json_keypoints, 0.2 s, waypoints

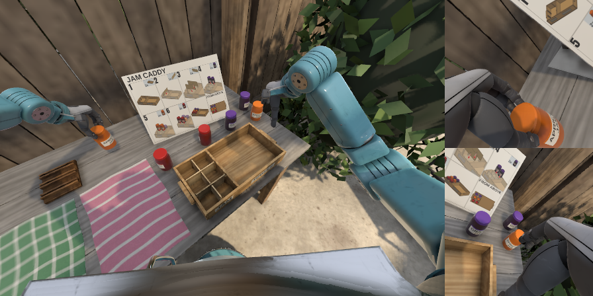R 545 -200 1034, 0 0 -100, 100 0 0, 96, tips 15 -12 123, 21 106 124, 4 106 125. L 590 436 950, 0 0 -100, -100 -9 0, 43, tips 14 -16 124, 20 -74 125, 3 -74 125. Base. Camera 129 -6 1396, 60 -5 -80, -8 -100 0
{"right": {"points": [544.7, -199.9, 1153.5, 486.7, -200.0, 1033.5, 602.7, -199.9, 1033.6], "thumb": [15.0, -12.0, 123.1], "index": [21.2, 105.6, 124.3], "middle": [4.0, 106.3, 125.3]}, "left": {"points": [589.7, 436.1, 1070.0, 558.4, 433.4, 949.9, 621.1, 439.3, 950.0], "thumb": [14.2, -15.9, 124.5], "index": [20.3, -74.2, 125.3], "middle": [3.4, -73.5, 125.5]}, "base": [0.0, 0.0, 0.000]}

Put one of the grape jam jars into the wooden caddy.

{"right": {"points": [544.2, -200.2, 1152.8, 486.2, -200.3, 1032.8, 602.2, -200.2, 1032.8]}, "left": {"points": [565.1, 418.1, 1098.0, 541.1, 417.7, 977.9, 589.3, 418.9, 978.0], "thumb": [17.9, -52.5, 113.4], "index": [19.9, -51.1, 118.4], "middle": [4.2, -59.9, 121.4]}, "base": [0.1, 0.0, 0.000]}
